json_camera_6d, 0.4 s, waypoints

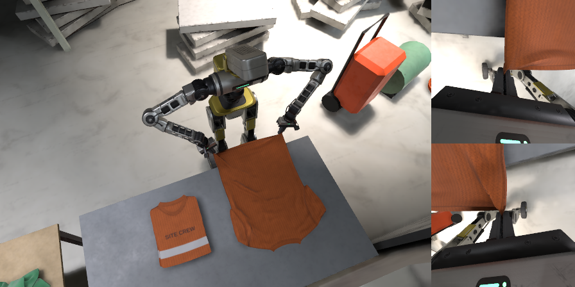R -15 51 1764, 39 40 83, -84 52 15, 3. L 417 -73 1810, -24 63 74, -95 1 -32, 2. Base. Camera 2430, -4 -45 -89
{"right": {"position": [-0.015, 0.051, 1.764], "rotation": [0.372, 0.755, -0.540, -0.841, 0.521, 0.148], "gripper": 0.003}, "left": {"position": [0.417, -0.073, 1.810], "rotation": [0.206, 0.780, -0.591, -0.948, 0.009, -0.319], "gripper": 0.002}, "base": [0.000, 0.000, 0.000]}

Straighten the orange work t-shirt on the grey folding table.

{"right": {"position": [-0.016, 0.050, 1.768], "rotation": [0.364, 0.759, -0.539, -0.844, 0.513, 0.153], "gripper": 0.000}, "left": {"position": [0.417, -0.074, 1.814], "rotation": [0.212, 0.782, -0.586, -0.946, 0.013, -0.324], "gripper": 0.000}, "base": [0.000, 0.000, 0.000]}
